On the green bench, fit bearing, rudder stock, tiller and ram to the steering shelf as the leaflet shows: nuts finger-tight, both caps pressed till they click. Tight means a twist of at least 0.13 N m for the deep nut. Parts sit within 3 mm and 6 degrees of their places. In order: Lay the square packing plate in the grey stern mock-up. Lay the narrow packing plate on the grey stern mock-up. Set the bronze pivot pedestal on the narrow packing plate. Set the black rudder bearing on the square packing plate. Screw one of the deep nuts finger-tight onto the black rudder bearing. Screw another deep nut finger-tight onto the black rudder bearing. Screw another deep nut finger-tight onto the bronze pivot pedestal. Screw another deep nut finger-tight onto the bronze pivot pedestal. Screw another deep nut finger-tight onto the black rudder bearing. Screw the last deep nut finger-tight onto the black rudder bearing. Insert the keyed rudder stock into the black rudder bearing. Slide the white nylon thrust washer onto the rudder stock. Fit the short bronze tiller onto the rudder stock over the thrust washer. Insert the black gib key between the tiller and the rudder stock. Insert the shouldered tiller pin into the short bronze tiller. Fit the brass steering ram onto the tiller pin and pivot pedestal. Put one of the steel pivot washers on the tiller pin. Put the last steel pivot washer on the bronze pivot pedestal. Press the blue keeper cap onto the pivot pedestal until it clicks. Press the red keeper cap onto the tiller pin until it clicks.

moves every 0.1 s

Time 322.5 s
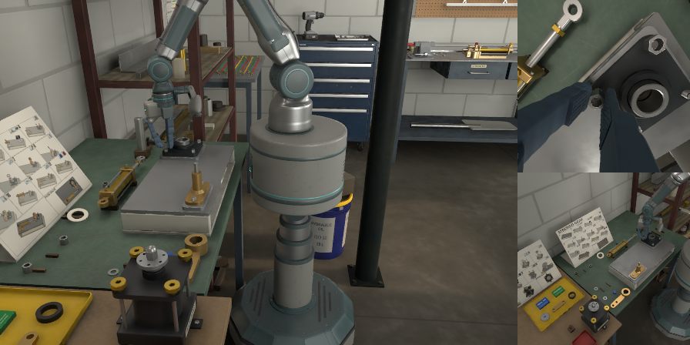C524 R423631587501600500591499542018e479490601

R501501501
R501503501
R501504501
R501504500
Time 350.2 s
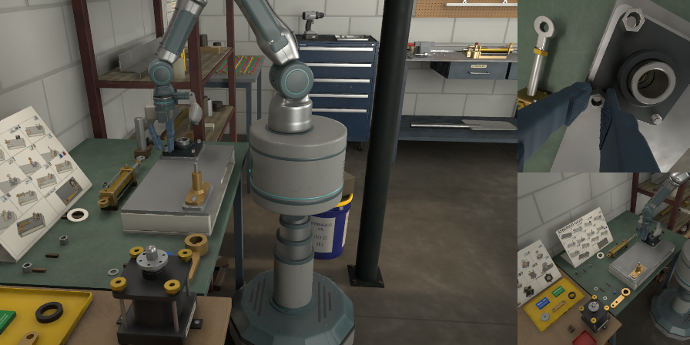C524 R424634586500600500600500503018e477491601

R502498497501557501500
R501498497501557501500
R500498498500557501500
R500498498500557501500
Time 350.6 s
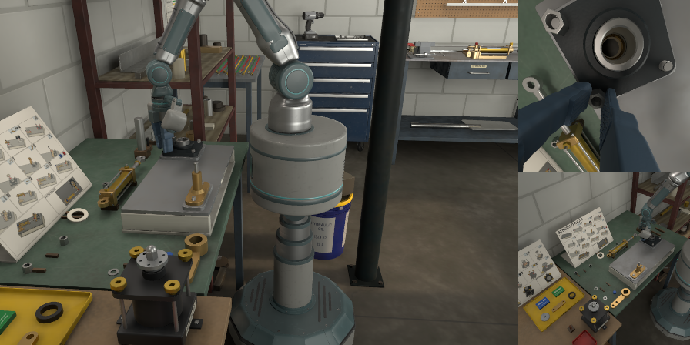C524 R423634584500600500568500427018e477492600

R500498499501556501500
R499498500501556500500
R499498501501557500500
R499498501501557500500
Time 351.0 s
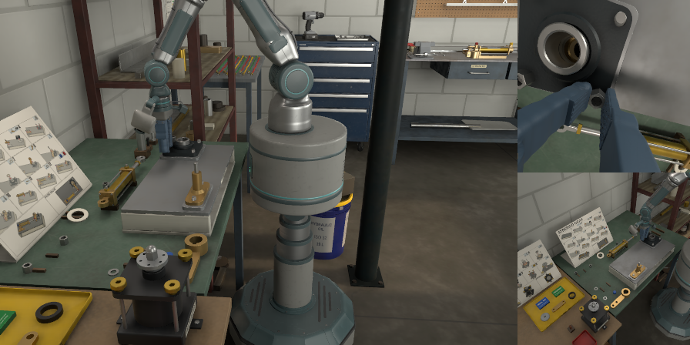C524 R421634584500600499480499402018e476492600

R500498502502557500500
R500498503502557500500
R501498503501558501500
R501498503501557500500
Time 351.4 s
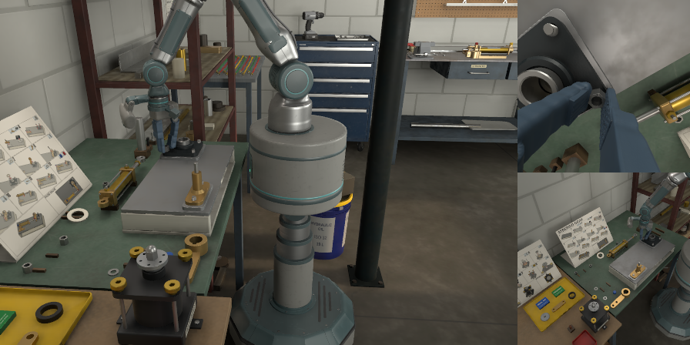C524 R419634585500600499414499449018e475493600

R502498504501557499500
R502498504501557499500
R503498504501560500500
R504499503500562501500
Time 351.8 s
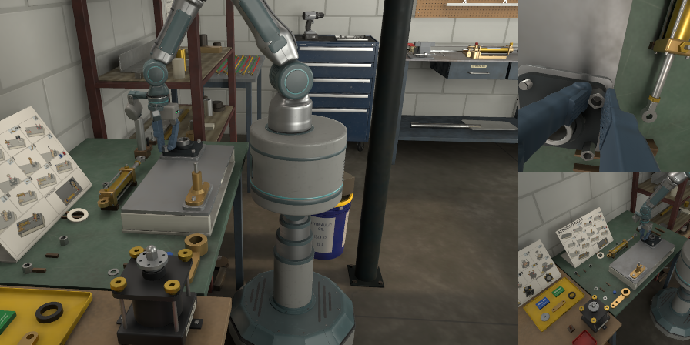C524 R419634587500600500405500531018e475493601

R505499503500558500500
R505499502500553500500
R504498501500534499500
hold
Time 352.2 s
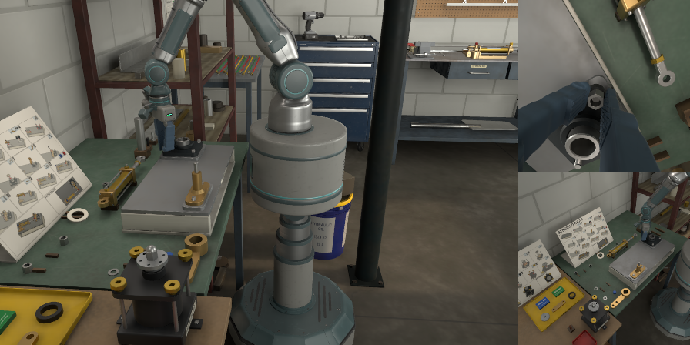C524 R420634588499600500438499578020e475492601

hold
hold
R501499500500500500500
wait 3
R501499500500500500500
hold
hold
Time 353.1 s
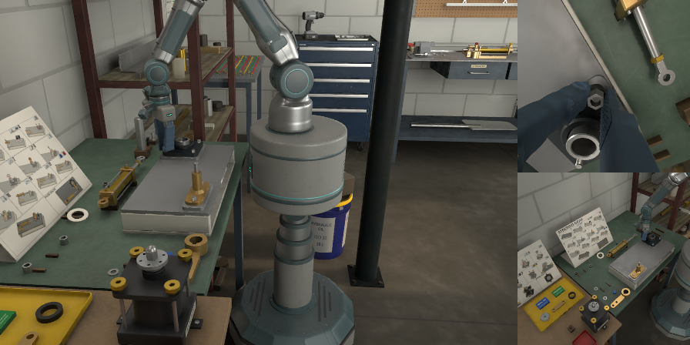C524 R420634588499600500439499579020e475492601

hold
R501499500500500500510
R502498500499502499508
R503498500499503499500
R504498499
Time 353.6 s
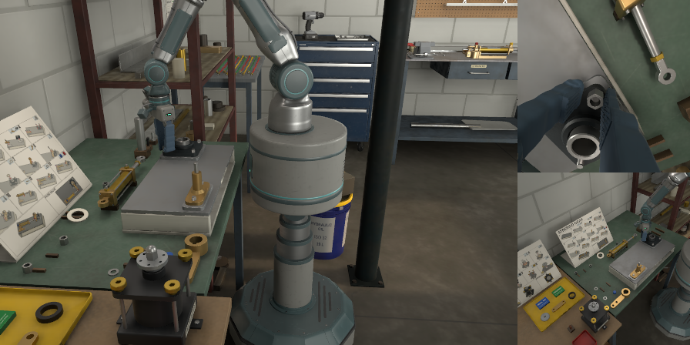C524 R420634588500600500440500580028e475492602

hold
hold
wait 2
R503484500
R500471499500497499500
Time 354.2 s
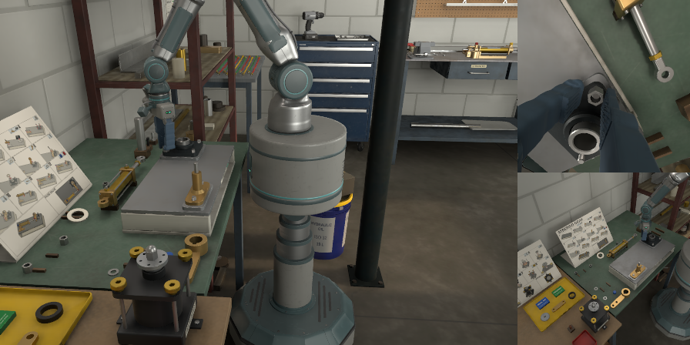C524 R420630588500600500440500580028e477492602

R490474493499483500500
R478489488499469500500
R466499486500461499500
R460500485500458500500
